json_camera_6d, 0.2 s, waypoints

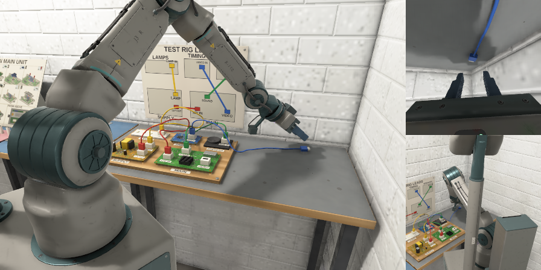R 318 -4 849, 75 52 41, -23 -39 89, 40. Base. Camera 1204, -1 -92 -40
{"arm": {"position": [0.318, -0.004, 0.849], "rotation": [-0.624, 0.762, 0.171, -0.227, -0.387, 0.894], "gripper": 0.040}, "base": [0.000, 0.000, 0.000]}

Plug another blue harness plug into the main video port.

{"arm": {"position": [0.324, 0.011, 0.859], "rotation": [-0.621, 0.746, 0.241, -0.168, -0.427, 0.889], "gripper": 0.040}, "base": [0.000, 0.000, 0.000]}
